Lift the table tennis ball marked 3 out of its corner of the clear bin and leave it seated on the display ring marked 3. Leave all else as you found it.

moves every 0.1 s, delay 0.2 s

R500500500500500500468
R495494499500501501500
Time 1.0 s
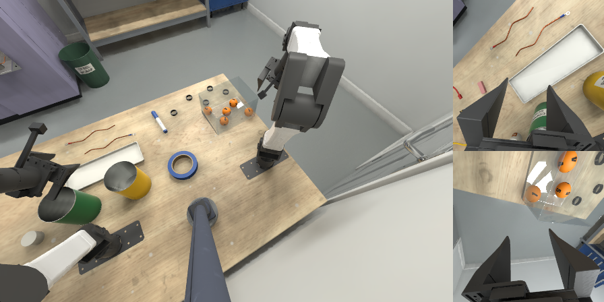C563 R544632383491593536414474544075 L373631308483590540590530469075

R487486498500504503500
R475478497500507505500
R462473496500509507500
R451478496500511508500
R444489498499512509500
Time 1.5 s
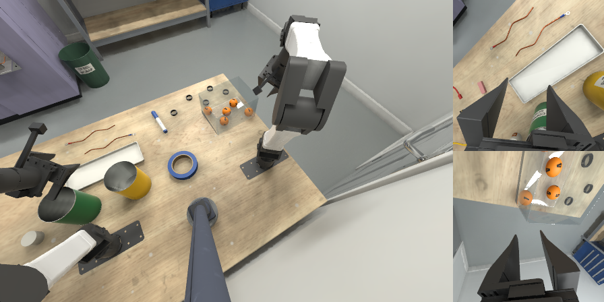C563 R535625383488592537419469550043 L373631308483590540590530469075

R441503499499512509500
R440514501500512509500
R443522501500511508500
R445528501500510509500
R450532499500509509500
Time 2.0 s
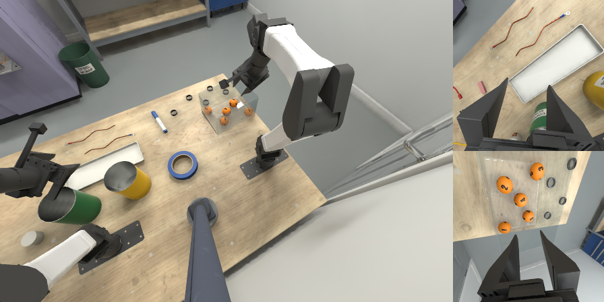C563 R508626382482590539436459565043 L373631308483590540590530469075

R455534497501508508500
R465531495501507507500
R475525495501505506500
R484518496500503504500
R490511496500502502500
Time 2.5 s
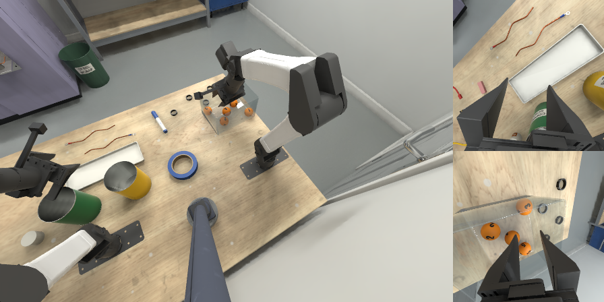C563 R489640381475587543450451571043 L373631308483590540590530469075

R494507497
hold
hold
hold
hold
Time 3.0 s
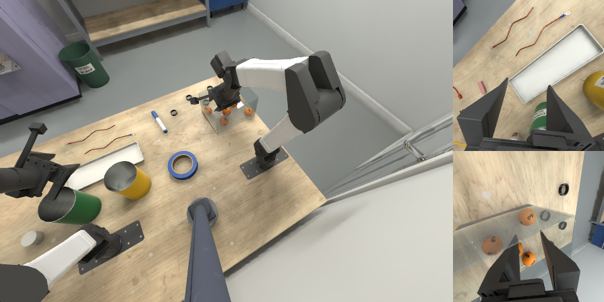C563 R486644379474587543452450572043 L373631308483590540590530469075

R495505500503501502500
R491510500505501504500
R487513500506501505500
R486514501506501506500
R488515502505501504500
R491514503503500503500
R495511504
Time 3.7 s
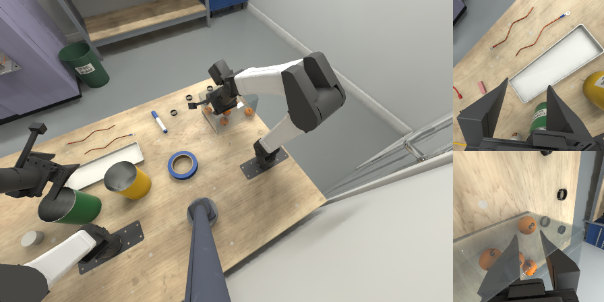C563 R481649379469581550457442569043 L373631308483590540590530469075

R497508504
R498506502
R499504502
hold
hold
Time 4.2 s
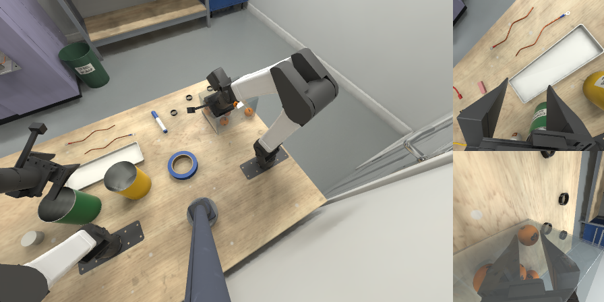C563 R479653381468580551458440568043 L373631308483590540590530469075

hold
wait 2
R499500500500500500497
hold
R500500501500500500497
hold
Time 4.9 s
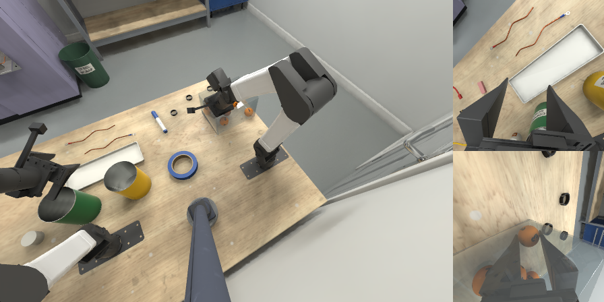C563 R479653381468580551458440568040 L373631308483590540590530469075

hold
R500499500500500500497
hold
R500500500
hold
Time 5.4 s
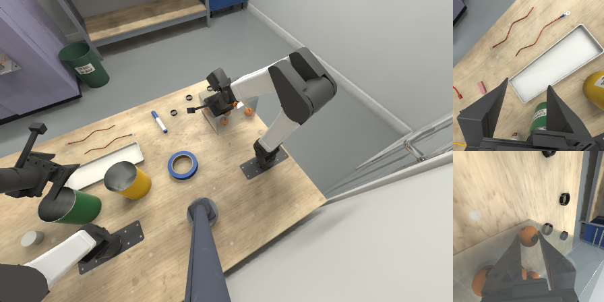C563 R479653381468580551458440568036 L373631308483590540590530469075

R501496500500499499500
R504490499501498499500
R508481499501496498497
R512474498501493497496
R514466497502490495509
R516460495503487494497
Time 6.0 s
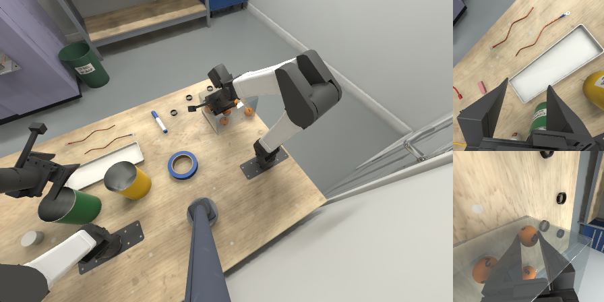C563 R481649381468580551454440566034 L373631308483590540590530469075

R514457495504484493500
R509459495505483493500
R503464496507482493496
R498470497508482494509
R494476499508482494500
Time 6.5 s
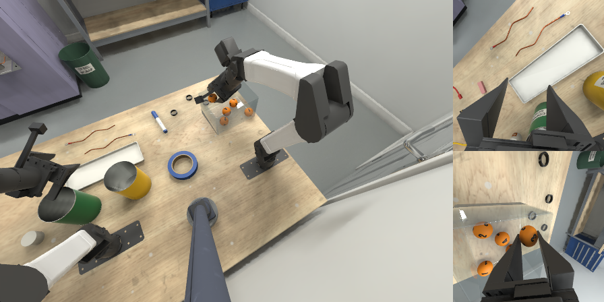C563 R486629379464580548433442546033 L373631308483590540590530469075

R489480499509482494500
R484485499509482494500
R481489500509482494500
R480492501509482494500
R478495502510482494500
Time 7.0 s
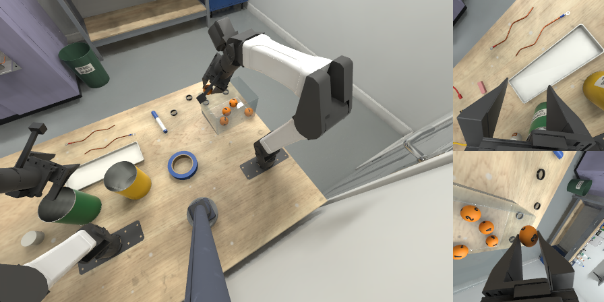C563 R482620379458577548419444519034 L373631308483590540590530469075

R476497502510482494500
R474499503511483494500
R474501503511483494500
R474504504511483494500
R473506503511483494500
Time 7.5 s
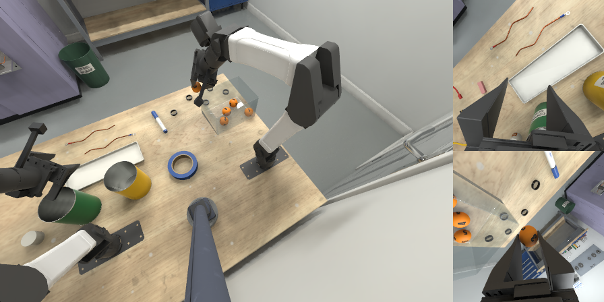C563 R470619380451573547413453483034 L373631308483590540590530469075

R473507503512483494500
R474509502512483495500
R475512502512483495500
R475514502512484494500
R475517503513485494500
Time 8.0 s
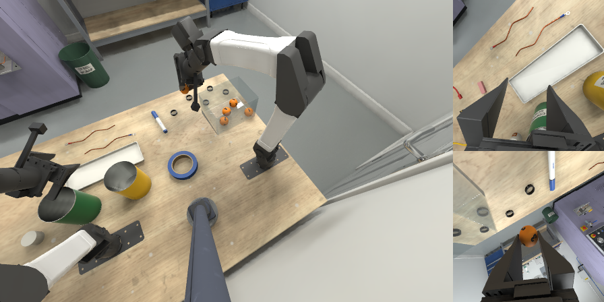C563 R458622380445570546418465454034 L373631308483590540590530469075

R476521503513485494500
R477525503513484494500
R478530502513484494500
R479533501513485495500
R481532500511488496500
